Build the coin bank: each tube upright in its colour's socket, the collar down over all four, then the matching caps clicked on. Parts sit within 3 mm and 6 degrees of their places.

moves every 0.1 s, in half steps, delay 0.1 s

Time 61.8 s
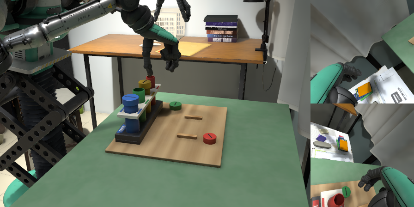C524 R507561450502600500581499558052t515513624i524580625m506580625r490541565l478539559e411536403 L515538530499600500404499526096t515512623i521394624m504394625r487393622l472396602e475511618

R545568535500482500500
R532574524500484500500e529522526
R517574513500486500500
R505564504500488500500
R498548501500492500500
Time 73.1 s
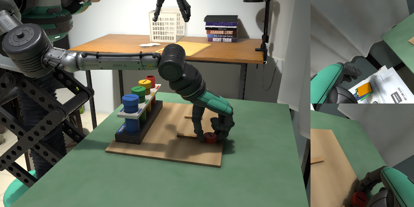C524 R534589407499600500596501529025t515527624i524568625m506567625r490541565l479539558e431539417 L515538530499600500404499526096t515512623i521394624m504394625r487393622l472396602e475511618

R468440545502500499500t503529489i498482494m500484494r500500497l501501498
R454438560l501501498e445492458
R447438567r500500497l501501498
R444442572l500500498
R442446574i497484495m499486494r500501497l500500498
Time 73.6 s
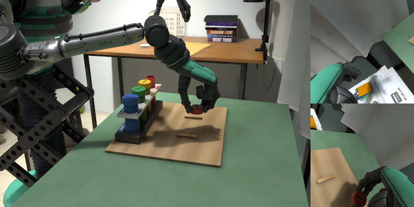C524 R524572420500600499596500528023t516528624i525567625m506566624r490541560l479541554e418536407 L515538530499600500404499526096t515512623i521394624m504394625r487393622l472396602e475511618

R443448575
R442452576r500501498l500501498
R438460579
R438466579
R442478574r499501499l500501499
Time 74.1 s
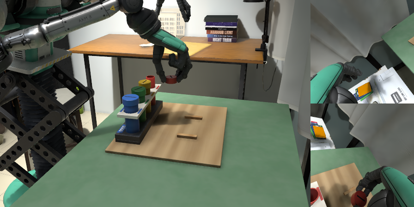C524 R510561438500600499596500528023t516528624i525567625m505566624r490541557l479541552e411534403 L515538530499600500404499526096t515512623i521394624m504394625r487393622l472396602e475511618

R451492565
R463506548
R475514533
R486514518
R493510507
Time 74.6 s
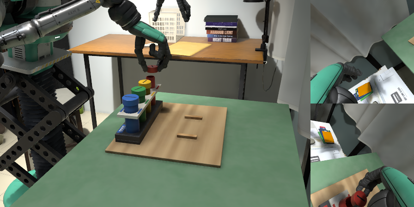C524 R498560453500600499596500528023t516528624i525567625m505566624r490542556l478542551e407535402 L515538530499600500404499526096t515512623i521394624m504394625r487393622l472396602e475511618

hold
hold
R500500500
hold
hold
R499502498504502499500t502529489i497483495r500501499
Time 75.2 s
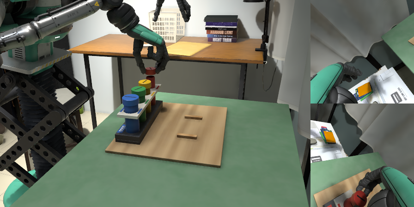C524 R498561454500600500596501528023t516528624i525567625m505566624r490542556l478542551e407535402 L515538530499600500404499526096t515512623i521394624m504394625r487393622l472396602e475511618

R498504497506502498500
R498508497504500499500
R499510498
R500512500
R500512500
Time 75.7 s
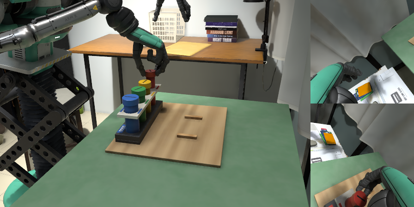C524 R498563453500600503596499528023t515528624i525566625m505566624r490543556l478542551e405535401 L515538530499600500404499526096t515512623i521394624m504394625r487393622l472396602e475511618

R498512501
R498510501
R500510500
R500512500
R500512500
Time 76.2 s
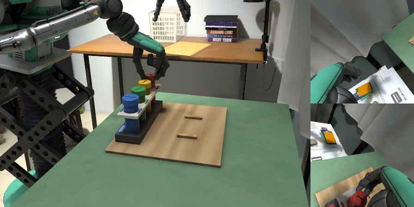C524 R498566453500600503596499528023t515528624i525566625m505566624r490543556l478542551e404536401 L515538530499600500404499526096t515512623i521394624m504394625r487393622l472396602e475511618

R498514501
R498518501
R497522500
R499526498i497483494m501487495
R499528498
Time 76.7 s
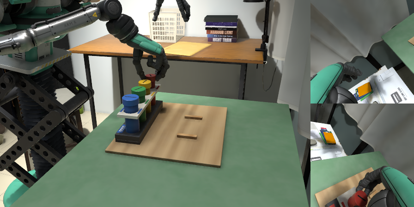C524 R498567453502600503596498528023t514528624i524566625m505565624r490543556l478542551e403537401 L515538530499600500404500526096t515512623i521394624m504394625r487393622l472396602e475511618

R497532500t504530488i497485495
R497534500
hold
hold
R498512501t504526491i498488497m499489497
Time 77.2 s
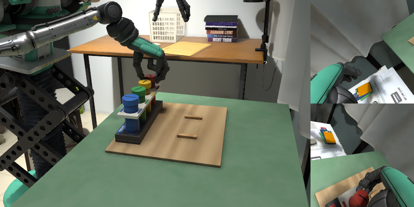C524 R498569453502600503596498528023t514527624i524566625m506565623r490543556l478542551e403537402 L515538530499600500404500526096t515512623i521394624m504394625r487393622l472396602e475511618

R498502501t501511497i499495499m500495499
R498502501t500499500i500500499m501500500
Ri500501500m501501500
Rt500499500i500502500m500502500
R497502500t500499500i500502500m500502500
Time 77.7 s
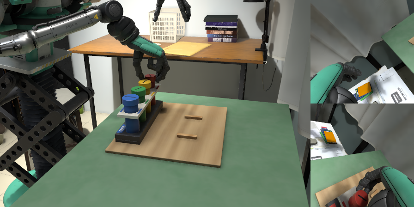C524 R498569454500600503596499528027t514525624i525568625m507567624r490543556l478542551e404537402 L515538530499600500404499526096t515512623i521394624m504394625r487393622l472396602e475511618

Rt500496500i500504500m500504500r500500501
Rt501490500i499509500m500511501r500499502l500500503
R500490500502500499500t501494500i499506500m500508501r500498506l501498505
R500470500500500497500t501491500i499509500m500511501r500499504l500498503e501484494
R488448504t500491500i500509500m500509500l501498504
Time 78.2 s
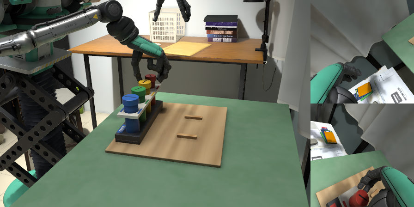C524 R498568453501600503596499528043t514517624i524576625m506576625r490541560l478541554e403537401 L515538530499600500404499526096t515512623i521394624m504394625r487393622l472396602e475511618

R470430509m500507500r500498504l500499504
R453426514t500496500l501499504
R443434516
R446450517r500500502
R454468515
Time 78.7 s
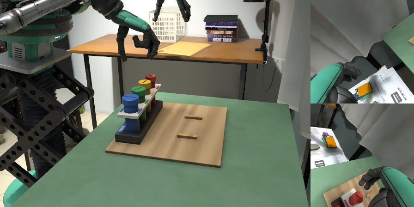C524 R486550457502600502596498528060t514509624i524584625m507584625r490539565l479539559e399529398 L515538530499600500404499526096t515512623i521394624m504394625r487393622l472396602e475511618

R467484512r500501501
R482496506r500501501
R491502501
hold
hold
